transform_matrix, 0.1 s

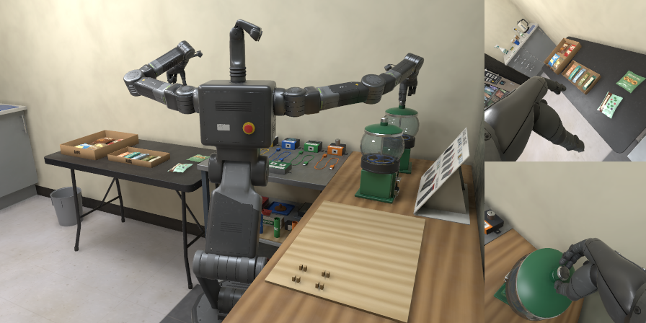R 478 -701 341, 0 0 -100, 100 -9 0, 31, tips 15 24 124, 24 69 125, 6 69 126, -10 40 66, -22 39 60. L 428 428 404, 0 0 -100, -54 -84 0, 96, tips 15 12 123, 24 -104 125, 6 -106 125, -10 -40 66, -21 -39 60. Base. Camera -1524 -365 718, 92 22 -33, 22 -98 -2
right matrix: 0.090 0.996 -0.002 0.478 0.996 -0.090 0.000 -0.701 0.000 -0.002 -1.000 0.341; gripper: 0.031; thumb: 0.015 0.024 0.124; index: 0.024 0.069 0.125; middle: 0.006 0.069 0.126; ring: -0.010 0.040 0.066; little: -0.022 0.039 0.060
left matrix: 0.841 -0.541 0.001 0.428 -0.541 -0.841 0.003 0.428 -0.001 -0.003 -1.000 0.404; gripper: 0.096; thumb: 0.015 0.012 0.123; index: 0.024 -0.104 0.125; middle: 0.006 -0.106 0.125; ring: -0.010 -0.040 0.066; little: -0.021 -0.039 0.060
base: 0.000 0.000 0.000

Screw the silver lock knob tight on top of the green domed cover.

right matrix: 0.103 0.995 -0.002 0.478 0.995 -0.103 0.001 -0.701 0.001 -0.003 -1.000 0.341; gripper: 0.024; thumb: 0.015 0.025 0.124; index: 0.024 0.065 0.125; middle: 0.006 0.064 0.125; ring: -0.010 0.040 0.065; little: -0.021 0.039 0.060
left matrix: 0.841 -0.541 0.002 0.427 -0.541 -0.841 0.003 0.428 0.000 -0.003 -1.000 0.404; index: 0.024 -0.106 0.124; ring: -0.010 -0.041 0.065
